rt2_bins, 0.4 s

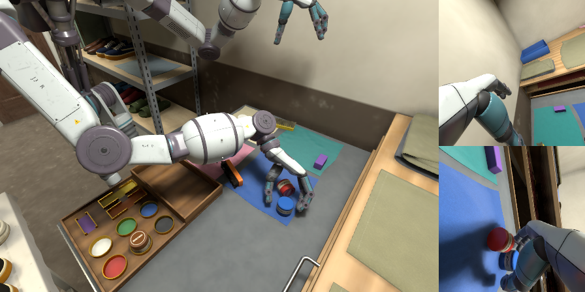R 772 38 36, 16 -65 -74, 97 24 0, 72, tips 21 12 153, 30 104 155, 6 104 155. L 634 427 420, 17 4 -98, -96 -22 -18, 119, tips 21 14 152, 30 -130 154, 6 -130 154. Base. Camera 804 -412 606, -39 66 -64, 87 50 -2

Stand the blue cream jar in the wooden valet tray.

0 128 128 127 128 128 128 121 128 134 128 128 124 128 128 124 127 128 128 128 128 128 128 0 128 128 128 128 128 128 128 128 128 128 128 128
